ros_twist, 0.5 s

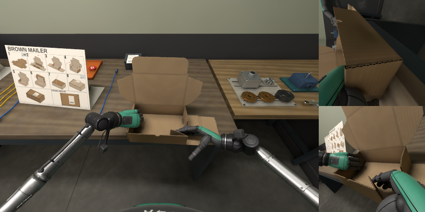R 345 -102 53, -28 85 -44, 95 31 -1, 96, tips 16 -12 123, 22 107 124, 4 106 125, -13 107 122, -28 104 102. L 486 123 19, 69 8 -72, -1 99 10, 5, tips 14 -37 123, 20 -57 124, 4 -57 125, -13 -57 121, -27 -57 109. Base. Head 0 46. Camera 90 -1 553, 68 0 -74, 0 -100 0

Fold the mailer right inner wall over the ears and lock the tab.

right_twist: {linear: {x: 0.016, y: -0.126, z: 0.001}, angular: {x: -0.35, y: -0.08, z: -0.57}}
right_gripper: {position: 0.096}
right_thumb: {thumb_x: 0.000, thumb_y: 0.000, thumb_z: 0.000}
right_index: {index_x: -0.001, index_y: 0.000, index_z: 0.001}
right_middle: {middle_x: 0.000, middle_y: 0.000, middle_z: 0.000}
right_ring: {ring_x: 0.000, ring_y: 0.000, ring_z: 0.000}
right_little: {little_x: 0.000, little_y: 0.000, little_z: 0.000}
left_twist: {linear: {x: 0.000, y: 0.000, z: 0.000}, angular: {x: 0.00, y: 0.00, z: 0.00}}
left_gripper: {position: 0.000}
left_thumb: {thumb_x: 0.000, thumb_y: 0.000, thumb_z: 0.000}
left_index: {index_x: 0.000, index_y: 0.000, index_z: 0.000}
left_middle: {middle_x: 0.000, middle_y: 0.000, middle_z: 0.000}
left_ring: {ring_x: 0.000, ring_y: 0.000, ring_z: 0.000}
left_little: {little_x: 0.000, little_y: 0.000, little_z: 0.000}
cmd_vel: {linear: {x: 0.000, y: 0.000}, angular: {z: 0.000}}
head: {pan: 0.00, tilt: 0.00}
